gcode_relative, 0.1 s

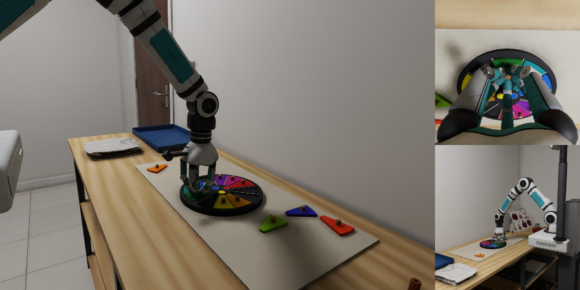R 578 -1 42, -3 2 -100, 79 61 -2, 8, tips 0 -11 146, 12 -4 147, 8 10 147, -7 10 147, -11 -3 147. Base. Camera 244 -625 386, 52 81 -28, 85 -53 3

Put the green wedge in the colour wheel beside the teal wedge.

G91 G1 X0.0 Y0.6 Z0.1 A0.1 B-0.5 C0.0 S0.0
